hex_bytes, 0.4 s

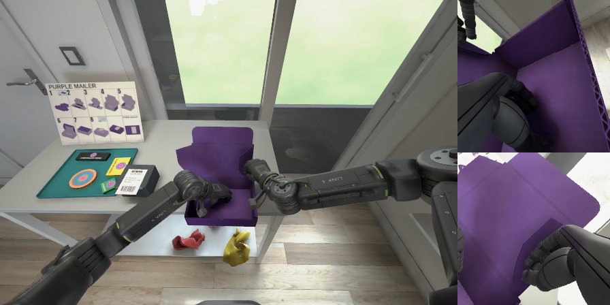R 68 488 384, -19 86 47, -33 -50 80, 3, tips 13 31 104, 17 47 106, 3 47 106, -10 48 102, -23 49 92. L -30 602 327, -1 100 0, -87 -1 -49, 45, tips 11 -7 104, 16 -63 104, 3 -66 104, -11 -71 102, -23 -72 92. Base. Head 0 45. Camera 1416, 0 71 71, 100 0 0

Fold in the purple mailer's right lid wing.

8E87567818B98207B5F168008008008008008008077FC7F18008008008008008008008008008008008006A4800800800800800800800800800800800800800800800800800800800800
